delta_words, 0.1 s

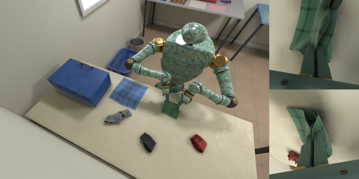R 285 893 494, 21 82 -54, 38 44 82, 3. L 361 894 451, -40 88 -27, 38 42 82, 3. Base. Camera 960, 1 83 56, 100 -1 0

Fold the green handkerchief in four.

R right 6 down 9 away 16 tipaway 2 tipright 1 open 1 L right 8 down 8 away 16 tipaway 2 tipright 1 open 1 B500500500
